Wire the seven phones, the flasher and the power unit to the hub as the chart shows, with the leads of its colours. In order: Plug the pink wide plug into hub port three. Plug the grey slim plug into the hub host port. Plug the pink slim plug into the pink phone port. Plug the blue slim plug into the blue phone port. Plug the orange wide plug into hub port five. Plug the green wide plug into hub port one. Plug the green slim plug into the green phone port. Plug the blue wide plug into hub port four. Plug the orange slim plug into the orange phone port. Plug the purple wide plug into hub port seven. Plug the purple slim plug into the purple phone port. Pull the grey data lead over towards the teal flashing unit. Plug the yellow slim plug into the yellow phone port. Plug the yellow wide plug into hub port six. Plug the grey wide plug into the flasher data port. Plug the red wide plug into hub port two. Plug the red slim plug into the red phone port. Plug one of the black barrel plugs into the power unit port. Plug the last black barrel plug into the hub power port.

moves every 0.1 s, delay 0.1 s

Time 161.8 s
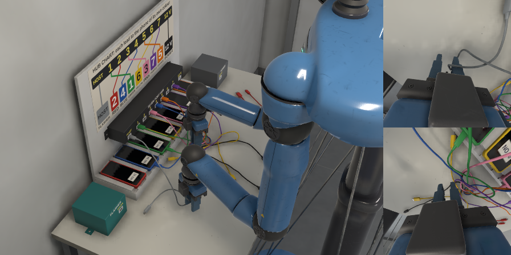C541 R509810583500600500459500591017e586764562 L505820518500600500443499583026e559766458

L477482486499503500500
L473483483500504500505
L472483482500503500500
L473484483500503500500
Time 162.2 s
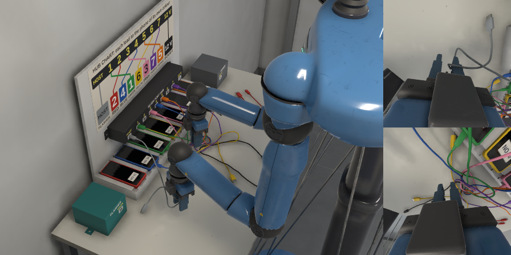C541 R509810583500600500459500591017e586764562 L493811510500600500448500585031e555766461

L478487486499503500500
L485491490499502500500
L492495495
hold
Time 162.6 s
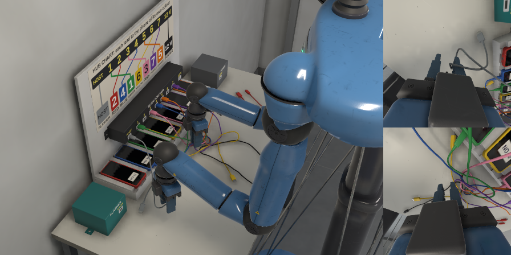C541 R509810583500600500459500591017e586764562 L486807506500600500451500587031e552765463

hold
R500507504500503500497
R500514508500507500500
R499518508500507500500
